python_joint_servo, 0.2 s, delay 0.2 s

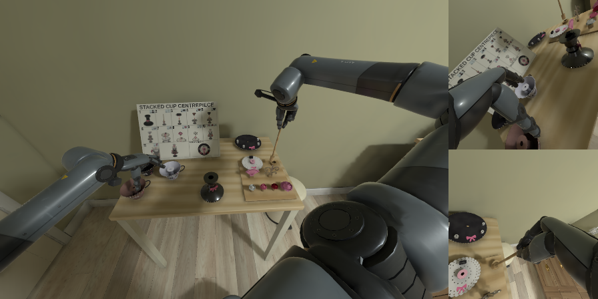R joints 47 120 -48 101 -103 77 -102, 456 -564 988, 1 -5 -100, 30 -95 5, 0, tips 17 39 124, 24 51 125, 6 56 125, -13 40 63. L joints 57 41 -53 99 71 -53 -2, 616 -27 856, 8 -12 -99, -45 88 -15, 96, tips 17 13 122, 29 -106 123, 6 -107 125, -13 -40 67. Torso joints 538. Base. Head -34 39. Camera 122 -49 1305, 65 -44 -62, -56 -83 0
right.servo_j([0.826, 2.102, -0.846, 1.760, -1.801, 1.348, -1.785])
right.gripper.move(0.000)
right.move_thumb(0.017, 0.039, 0.124)
right.move_index(0.024, 0.051, 0.125)
right.move_middle(0.006, 0.056, 0.125)
right.move_ring(-0.013, 0.040, 0.063)
left.servo_j([1.000, 0.720, -0.926, 1.723, 1.245, -0.930, -0.039])
left.gripper.move(0.096)
left.move_thumb(0.017, 0.013, 0.122)
left.move_index(0.029, -0.106, 0.123)
left.move_middle(0.006, -0.107, 0.125)
left.move_ring(-0.013, -0.040, 0.067)
torso.move(0.538)
base.move(0.000, 0.000, 0.000)
head.move(-0.592, 0.673)

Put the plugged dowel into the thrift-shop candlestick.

right.servo_j([0.887, 2.124, -0.733, 1.941, -1.727, 1.378, -1.878])
right.move_thumb(0.017, 0.043, 0.123)
right.move_index(0.024, 0.050, 0.124)
right.move_middle(0.006, 0.053, 0.124)
left.servo_j([1.000, 0.720, -0.926, 1.724, 1.245, -0.930, -0.038])
left.move_ring(-0.013, -0.040, 0.068)
